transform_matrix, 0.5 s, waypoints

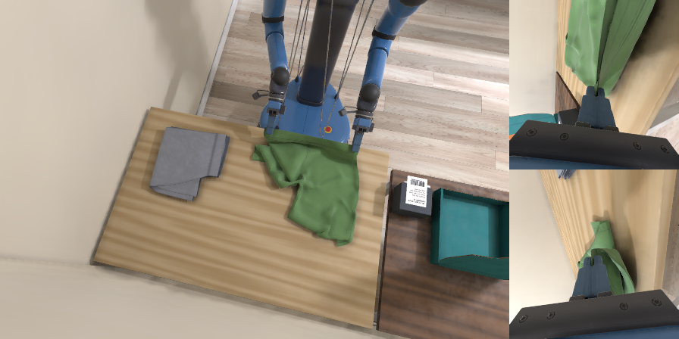R 456 -156 75, 87 1 -50, -50 0 -87, 3. L 456 199 75, 87 0 -50, -50 0 -87, 3. Base. Camera 1038 -59 1280, -32 -9 -94, -23 97 -2
right matrix: 0.007 -0.501 0.866 0.456 -1.000 -0.004 0.006 -0.156 0.000 -0.866 -0.501 0.075; gripper: 0.003
left matrix: -0.002 -0.499 0.866 0.456 -1.000 -0.004 -0.004 0.199 0.005 -0.866 -0.499 0.075; gripper: 0.003
base: 0.000 0.000 0.000

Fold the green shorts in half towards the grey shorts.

right matrix: 0.004 -0.500 0.866 0.511 -1.000 -0.002 0.004 -0.156 0.000 -0.866 -0.500 0.136; gripper: 0.000
left matrix: -0.001 -0.499 0.866 0.510 -1.000 -0.003 -0.003 0.197 0.004 -0.866 -0.499 0.136
